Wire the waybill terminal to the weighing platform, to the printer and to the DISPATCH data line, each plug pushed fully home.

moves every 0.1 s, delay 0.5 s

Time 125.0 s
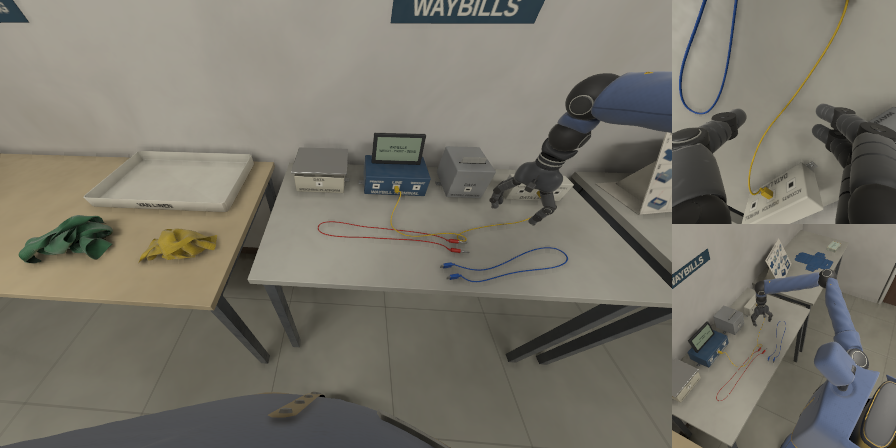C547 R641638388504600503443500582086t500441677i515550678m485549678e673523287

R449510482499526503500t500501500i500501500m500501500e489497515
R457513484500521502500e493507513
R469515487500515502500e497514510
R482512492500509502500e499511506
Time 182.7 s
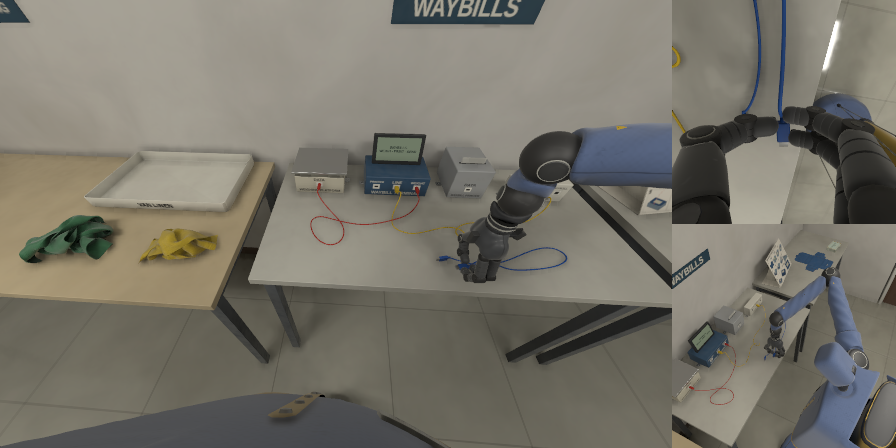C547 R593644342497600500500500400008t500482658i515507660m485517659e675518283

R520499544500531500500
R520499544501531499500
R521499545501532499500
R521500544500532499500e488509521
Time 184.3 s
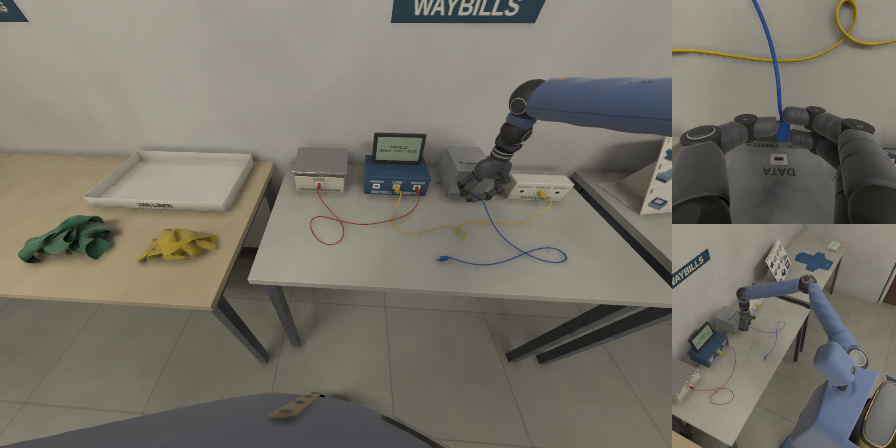C547 R627648415496600500400496503008t500482658i515507660m485517659e655531313

R498499502500503499500
R499499505500506499500
R499500506500507499500
R499500505500507498500
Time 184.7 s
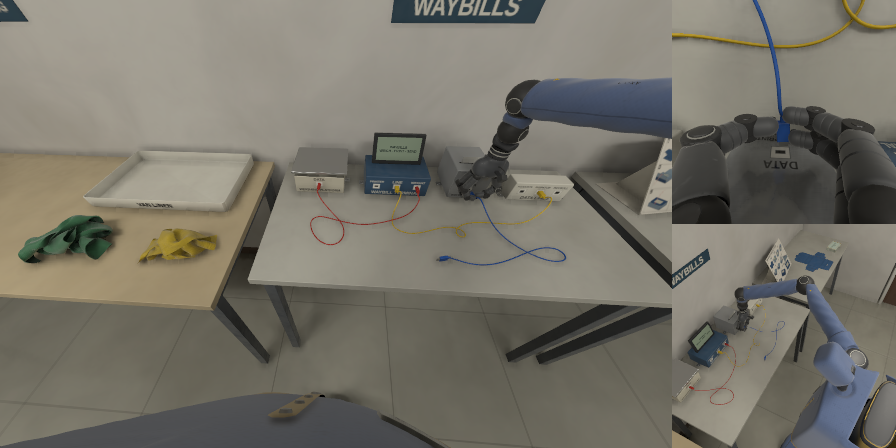C547 R628649418497600502400497503008t500482658i515507660m485516659e654532315

hold
hold
R499498499500501500500
hold
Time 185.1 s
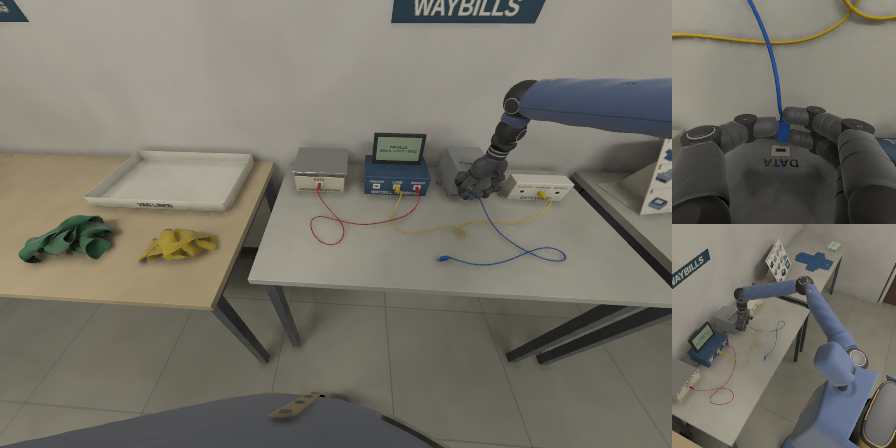C547 R628649419498600502400497509008t500482658i515507660m485516659e652533317

hold
R499498501499499500500
R499498502498499501500
R499500502
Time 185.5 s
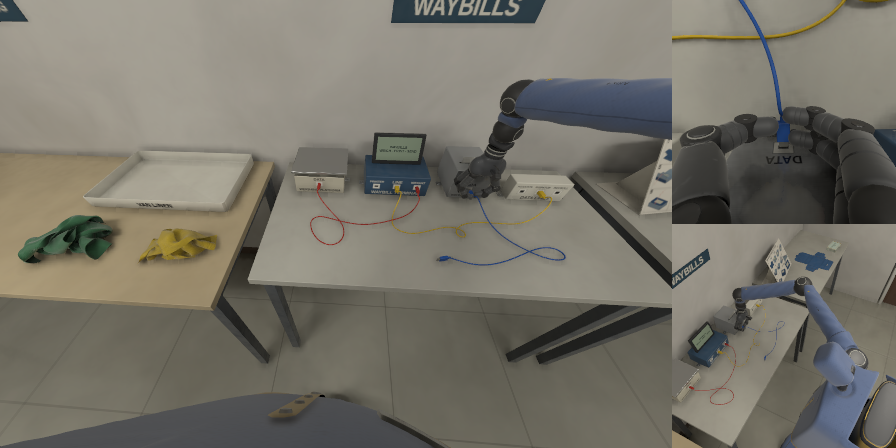C547 R628650420499600502401499514008t500482658i515507660m485516659e652533317

R500501502
R500500502
R500499503
R500499504
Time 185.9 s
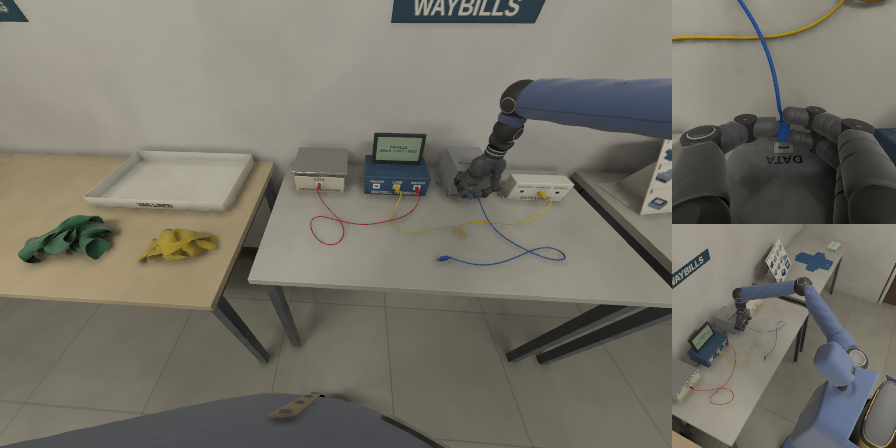C547 R628650421499600500401499514008t500482658i515507660m485516659e650533319

R500498505
R500498505
hold
R500498504499501500500
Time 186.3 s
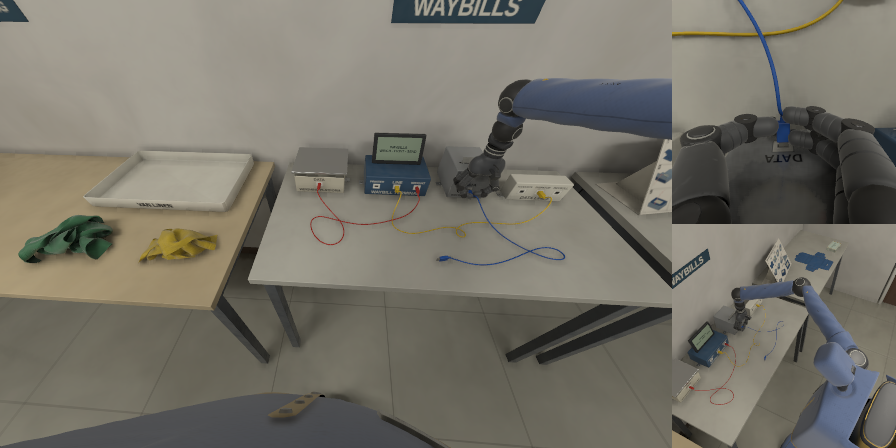C547 R628650422498600500401498513007t500482658i515507660m485516659e650534320

hold
R499498505t500520488i500484490m500484492
R500498509t500521487i500483489m500483492
R500498513i500482489
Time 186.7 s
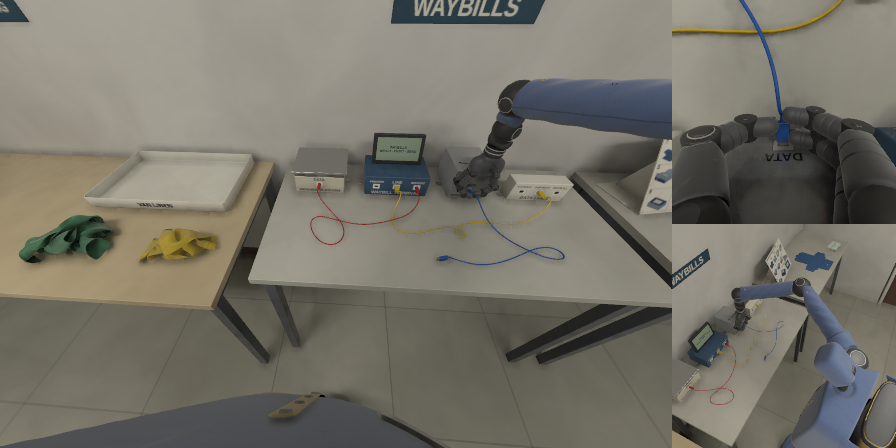C547 R628650423498600501401498512007t500482658i515507660m485516659e650534320

hold
R500498512
Rt500522486m500483491
hold
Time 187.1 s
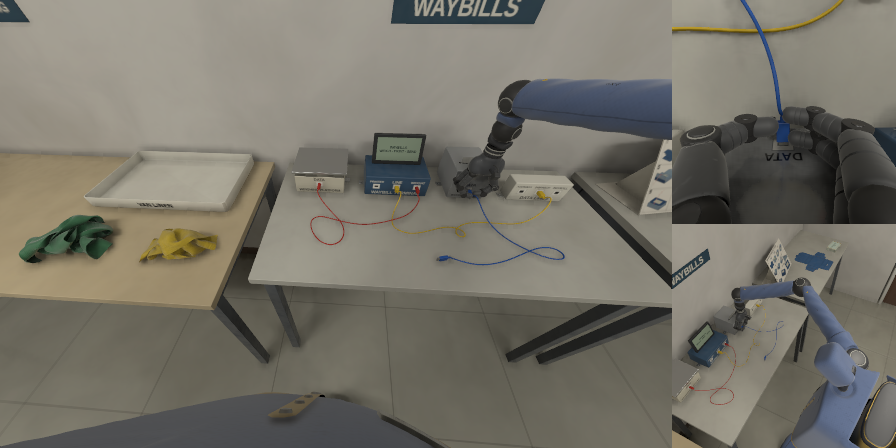C547 R628650423498600501401498512007t500482658i515507660m485516659e649534321

R500498509
R499498505t500516490i500489492m500488494
R499498501t500504497i500503498m500498499
R499499500t500496501i500513500m500505501
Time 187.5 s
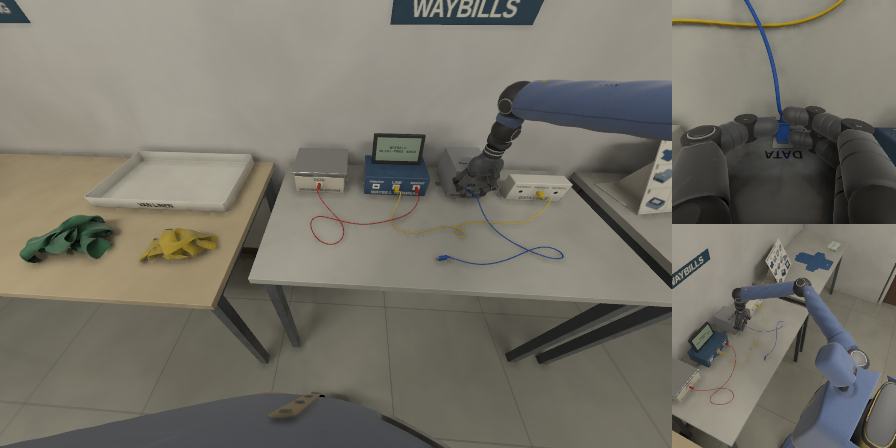C547 R628650425498600503400498509007t500482658i515507660m485516659e650534321

R499499500496504500500t500495501i500515501m500506501
R498500498501501498500t500495501i500512501m500506501
R497501496506499496500t500497500i500505500m500506501
R498500495504499497500t500499500i500501500e506499494
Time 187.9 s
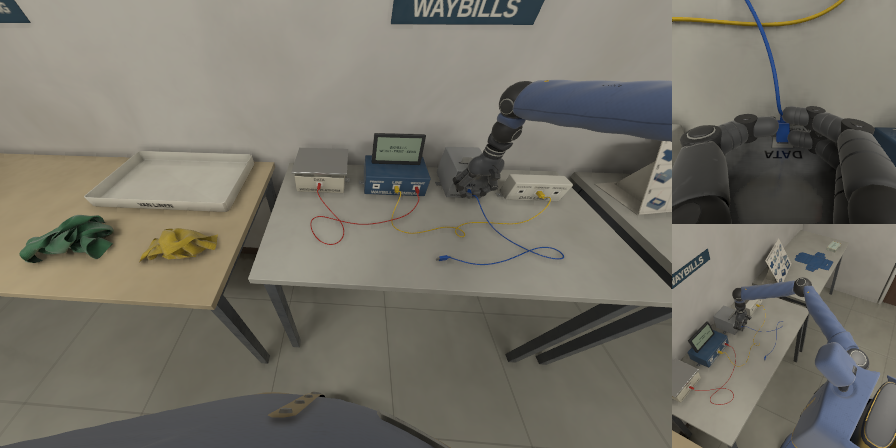C547 R628650424498600503400498509008t500482658i515508659m485516659e651534319

Ri500499500m500501500
Rt500501500m500499500
Rm500498500
hold
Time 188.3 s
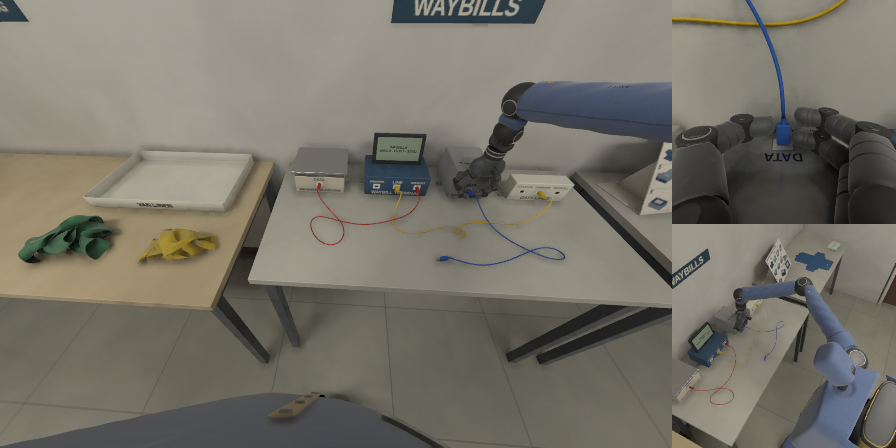C547 R628651422500600508400499508023t500477659i515522660m485522660e654534315

hold
hold
R500498498
hold
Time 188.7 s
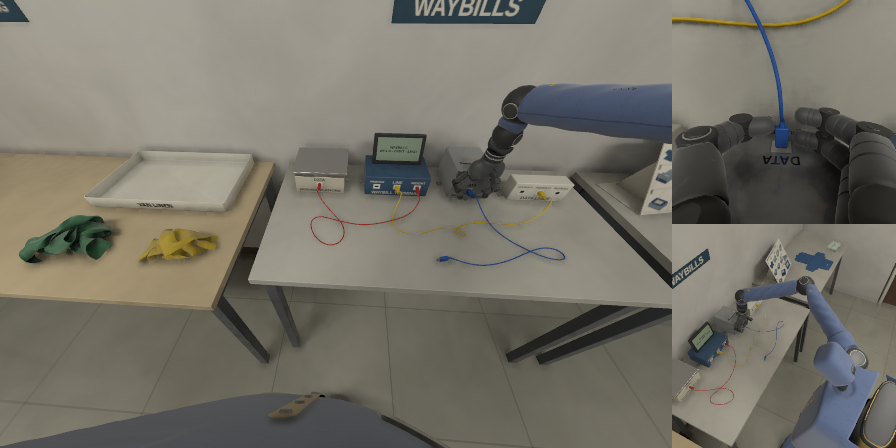C547 R628652422501600508400500508023t500477659i515521660m485522660e654533315

R499498499
hold
hold
Rt500504500i500495500m500495500
hold
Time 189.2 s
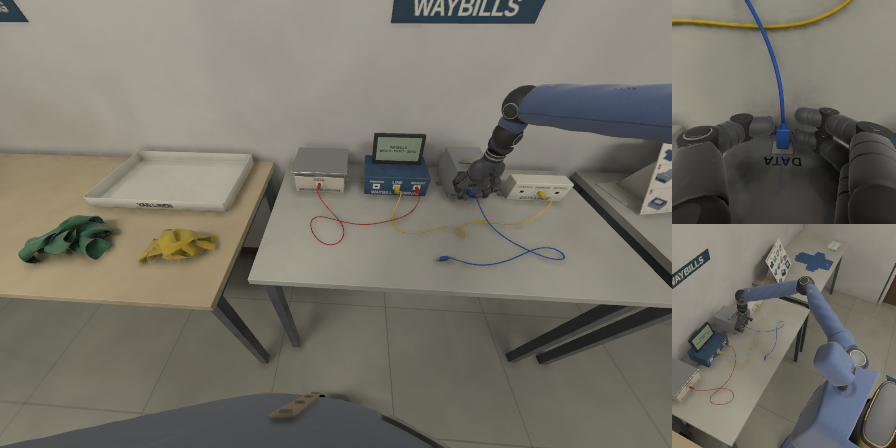C547 R628652421501600508400500508022t500477659i515521660m485521660e655533314

Rt500504500i500495500m500495500
Rt500504500i500495500m500500499
Rt500498500i500495500
Ri500495500
Ri500495500
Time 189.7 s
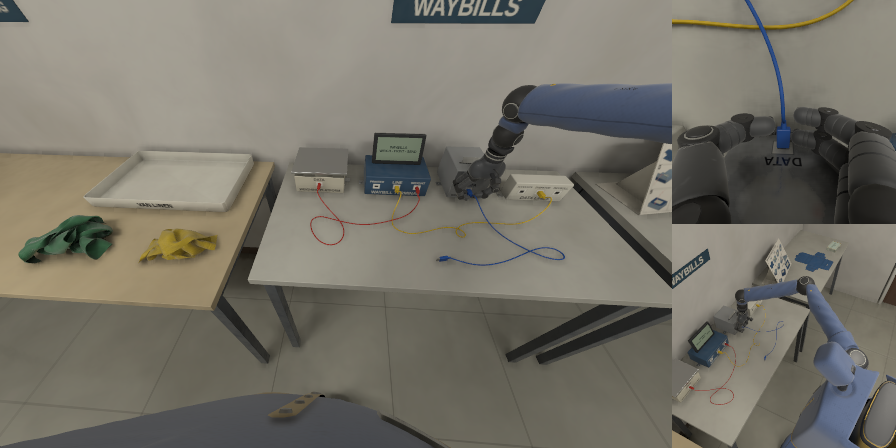C547 R628652421501600508400500508016t500480659i515518660m485518660e655533314

Ri500495500m500500501
Rt500504498i500498498m500498499
Rt500513494i500492495m500491496
Rt500520489i500487492m500484492
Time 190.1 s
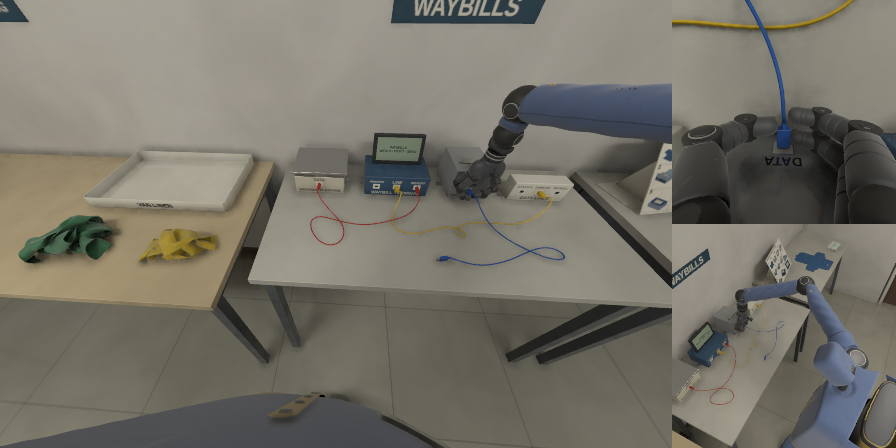C547 R628652421501600508400500508013t500480659i515512660m485519660e655533314

Rt500520488i500486491m500483491
Ri500488493m500482491
Rt500517490m500481491
Rt500517490i500492496
